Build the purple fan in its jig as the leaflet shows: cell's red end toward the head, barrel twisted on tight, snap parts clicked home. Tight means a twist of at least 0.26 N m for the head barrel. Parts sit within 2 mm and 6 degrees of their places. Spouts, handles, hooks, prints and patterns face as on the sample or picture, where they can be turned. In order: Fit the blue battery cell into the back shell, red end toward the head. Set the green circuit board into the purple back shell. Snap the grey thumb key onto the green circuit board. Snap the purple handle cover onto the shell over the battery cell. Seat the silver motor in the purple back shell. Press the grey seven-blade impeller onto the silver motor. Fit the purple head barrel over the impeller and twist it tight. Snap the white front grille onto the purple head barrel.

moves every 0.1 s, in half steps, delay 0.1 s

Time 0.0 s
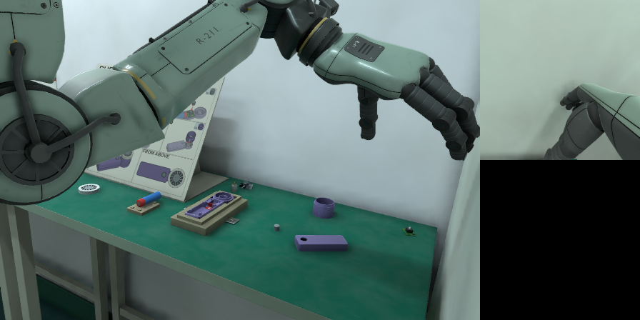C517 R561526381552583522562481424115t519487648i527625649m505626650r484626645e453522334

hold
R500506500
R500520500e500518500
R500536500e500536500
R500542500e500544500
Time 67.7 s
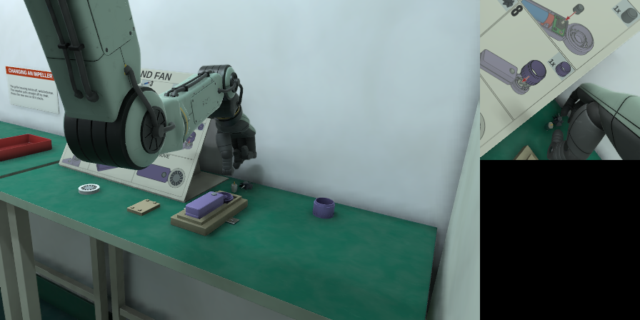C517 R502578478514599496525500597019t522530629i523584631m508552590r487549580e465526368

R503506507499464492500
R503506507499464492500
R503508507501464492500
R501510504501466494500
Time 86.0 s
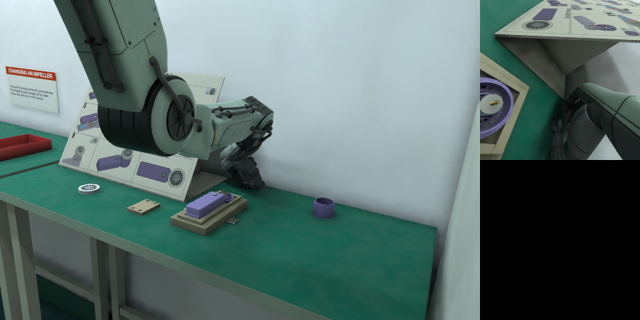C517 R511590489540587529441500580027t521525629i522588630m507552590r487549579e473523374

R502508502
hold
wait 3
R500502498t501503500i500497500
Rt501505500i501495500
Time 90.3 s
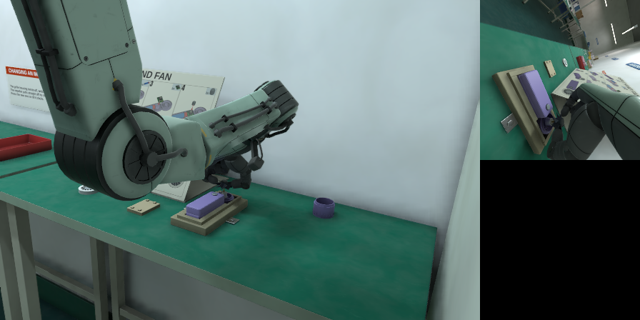C517 R497579457517587547406500533019t523530629i523582630m508553578r487551569e468530354

R500510500500500498500
R500506500
hold
hold
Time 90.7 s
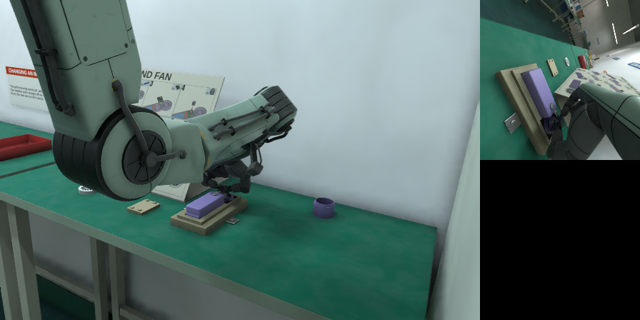C517 R497581457518586547406501533019t523530629i523582630m508553578r487551569e468530354

hold
hold
R500502500t500504498i501493498m500500501r500499501
R500506500t500508497i502490496
R500510500t500510497i502488496m500500499r500500499
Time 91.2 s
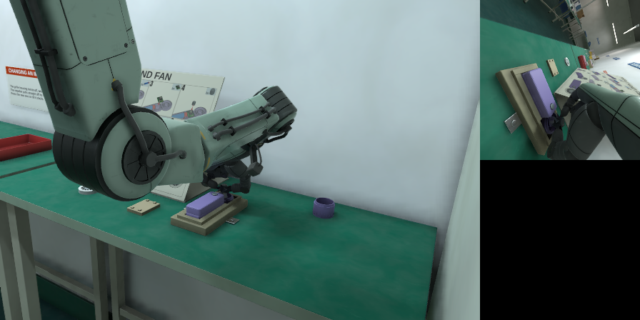C517 R497581457518586547406501533018t523530628i523582630m508553578r487551570e468530354

R500514498t501512496i502487495
R500520498t502515495i503485494m500500498
R498526498t502517494i503483493r500501499
R498528498t503519494i503481493
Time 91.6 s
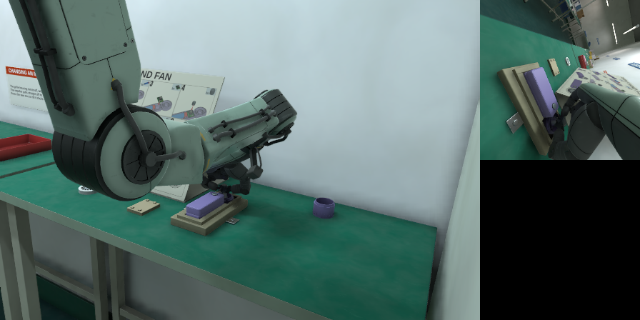C517 R497583457518586548406501533017t521532627i523581628m508553577r487551568e468530354

R498528498t504521493i503479492
R498528498t505521493i504478492m500501499
hold
hold
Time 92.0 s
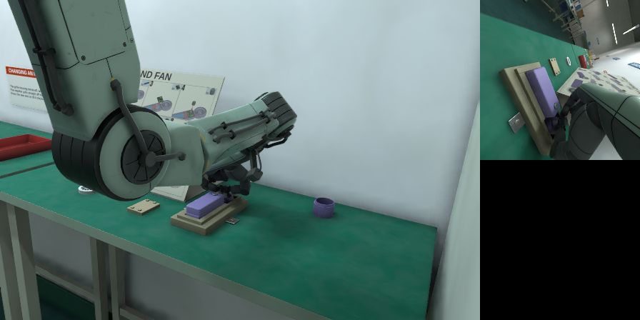C517 R497583457518586548406501533016t519532626i523581628m508554576r487552568e468530354

hold
hold
R498512500t504516496i502483494
R500502500t502505499i501493499
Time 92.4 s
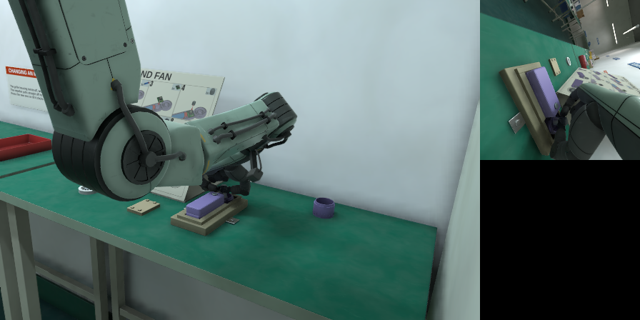C517 R497583457517586547406501533016t519533626i524581629m508554576r487552568e468530354

R500502500t500500499i500499500
Rt500499499i501499499
Ri500499499
R500502500498500500500t500499500i500499499
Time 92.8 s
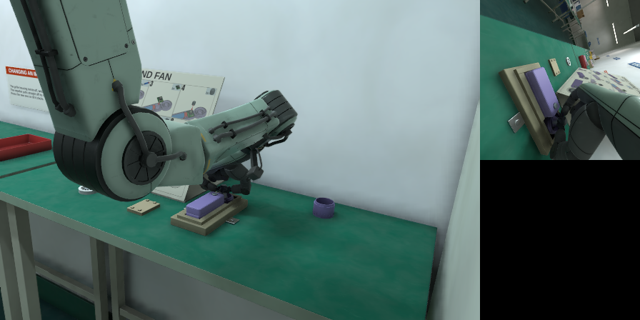C517 R497583457517587547406501533019t518531626i524584629m508554576r487552568e468530354

R500496500496500501500t500497500i500501499
R500488502491500505500t500495501i500502500
R500476502485500506500t500496500i500502500
R498470502481502507500m500499502r500499502
